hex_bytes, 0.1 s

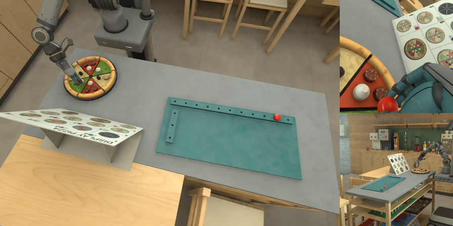R -443 693 494, 0 100 0, 55 0 -84, 19, tips 13 20 105, 18 52 106, 3 52 105. Base. Camera 763, -1 91 42, 100 1 0

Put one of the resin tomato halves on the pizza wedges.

7B77AB8377FC7FF7E6F28800800800800800800800800800800800800
